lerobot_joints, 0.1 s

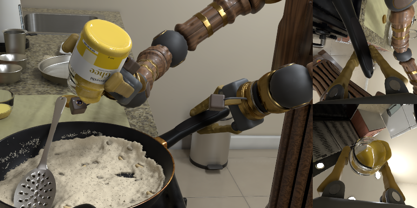R joints 48 30 131 70 59 -28 -41, 717 -202 241, 82 33 47, -9 88 -47, 73. L joints 96 6 58 81 -7 -22 5, 457 -159 88, -9 -82 -57, -4 -57 82, 18. Torso joints 481. Camera 1146 225 415, -76 -55 -36, -61 79 7
{"right_j1.pos": 48.4, "right_j2.pos": 30.2, "right_j3.pos": 131.1, "right_j4.pos": 69.9, "right_j5.pos": 58.5, "right_j6.pos": -27.7, "right_j7.pos": -40.6, "right_grip.pos": 73, "left_j1.pos": 96.1, "left_j2.pos": 6.0, "left_j3.pos": 57.7, "left_j4.pos": 81.5, "left_j5.pos": -7.0, "left_j6.pos": -21.9, "left_j7.pos": 5.4, "left_grip.pos": 18, "t1.pos": 481.4}

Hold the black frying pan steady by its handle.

{"right_j1.pos": 48.4, "right_j2.pos": 30.2, "right_j3.pos": 131.2, "right_j4.pos": 70.0, "right_j5.pos": 58.6, "right_j6.pos": -27.6, "right_j7.pos": -40.6, "right_grip.pos": 64, "left_j1.pos": 96.6, "left_j2.pos": 5.6, "left_j3.pos": 57.2, "left_j4.pos": 81.5, "left_j5.pos": -7.0, "left_j6.pos": -21.9, "left_j7.pos": 5.9, "left_grip.pos": 0, "t1.pos": 481.4}
